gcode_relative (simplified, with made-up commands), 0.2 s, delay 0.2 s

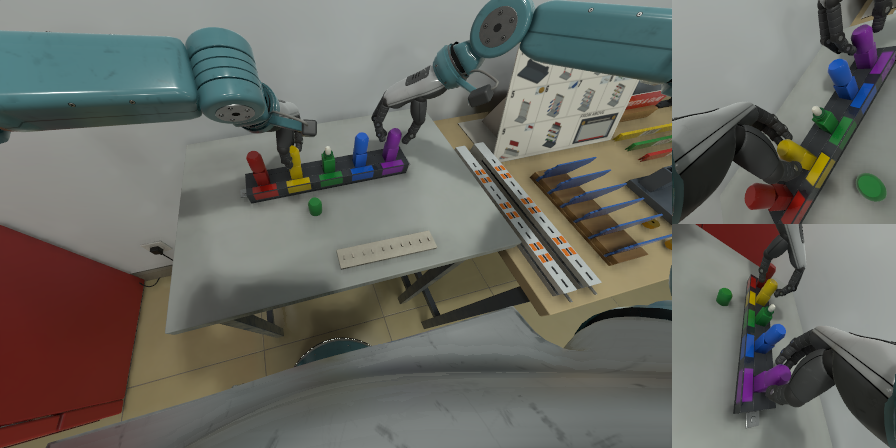R 553 -241 93, -1 -1 -100, 55 83 -1, 34, tips 15 22 125, 24 71 125, 6 71 126. L 552 -15 93, 0 1 -100, -94 35 1, 34, tips 15 -22 124, 24 -71 126, 6 -71 125. Base. Camera 186 -16 422, 48 -12 -87, -25 -97 0

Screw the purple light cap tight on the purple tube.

T1 G91 G1 X0.0 Y0.0 Z0.0 A0.4 B0.0 C18.3 S34.3
T2 G91 G1 X-0.6 Y-0.2 Z0.2 A-0.1 B-0.1 C16.7 S34.9
